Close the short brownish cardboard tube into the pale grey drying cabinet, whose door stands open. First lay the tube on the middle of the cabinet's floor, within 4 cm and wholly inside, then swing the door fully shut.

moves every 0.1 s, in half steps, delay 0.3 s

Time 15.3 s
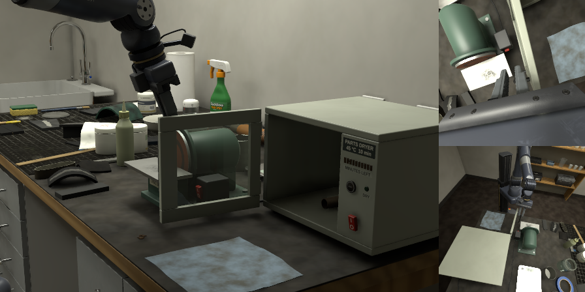C513 R477561557531594516546500411015e404481489

R544496424
R555498423
R563500429
R571500437
R577500444
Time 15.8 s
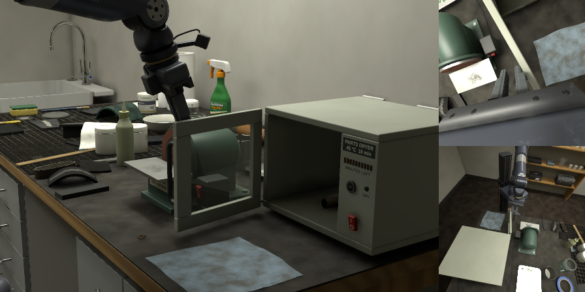C513 R487560540530594516546501411015e405480484

R584500454
R587500464
R589500476
R591500483
R586500495
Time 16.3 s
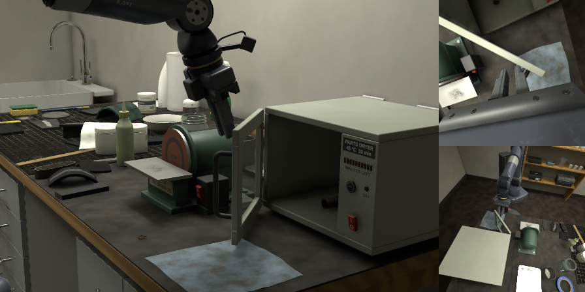C513 R509560526530594516546501411015e417483484

R578500502
R567500507
R555500511
R545498512
R537498512
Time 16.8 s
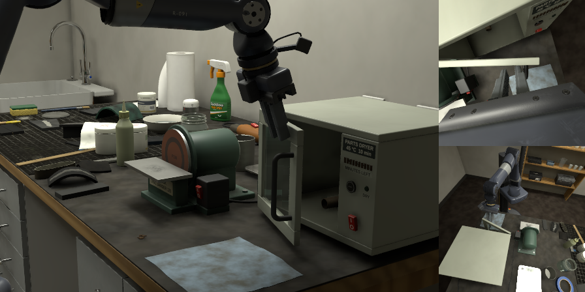C513 R531560525530594516546500411015e435494488

R528500510500500500500
R524500512
R519498509
R515498508
hold
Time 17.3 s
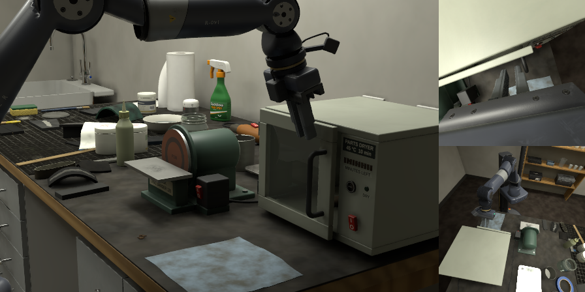C513 R541560528530594516546500411015e445502491

hold
hold
R485488492499500498518
R469476480499500498540
R453456468502500499540
R444440465502500499540
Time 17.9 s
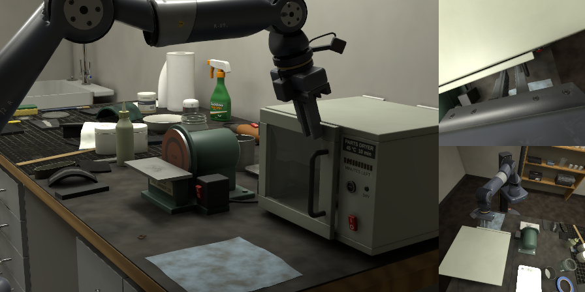C513 R543560529529594516546500411015e445503491

R442432465500500500540
R446434466498500501540
R459450473500500500540
R470464482500500500540
R485482490501500502538
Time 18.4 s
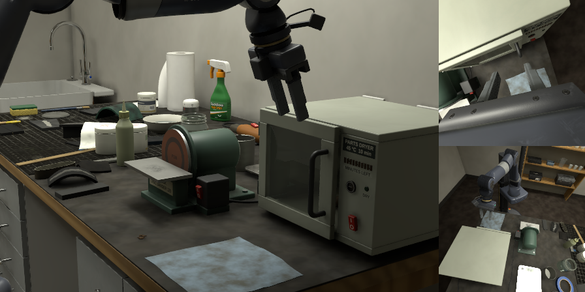C513 R530547521530594516546500411058e431490485

R494492495
hold
hold
hold
hold
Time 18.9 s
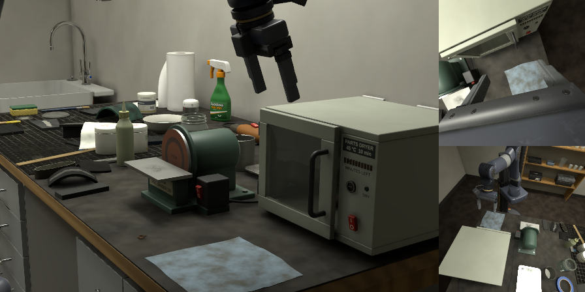C513 R525540517530594516546501411103e427488483

R498500501
R496500501
hold
R498498501
hold
hold
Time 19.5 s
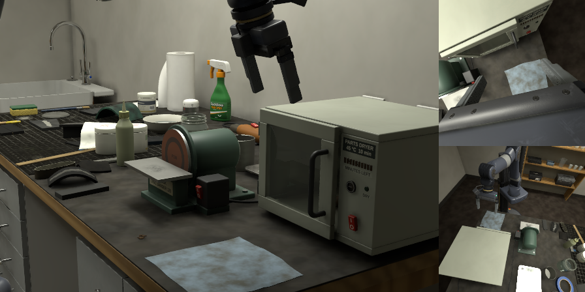C513 R524540517530594516546501411110e427488483

hold
hold
hold
hold
hold
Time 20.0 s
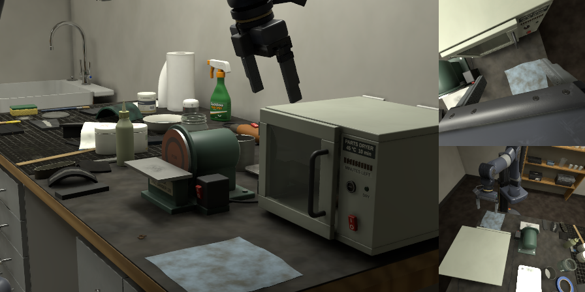C513 R524540517530594516546501411110e427488483

hold
hold
hold
hold
hold
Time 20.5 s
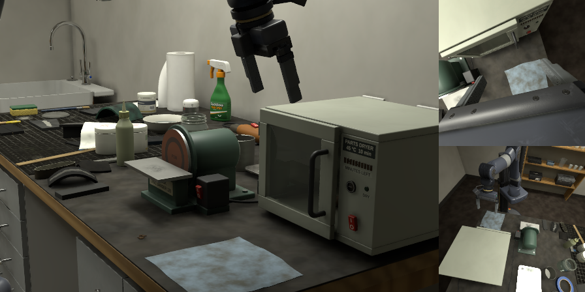C513 R524540517530594516546501411110e427488483

done
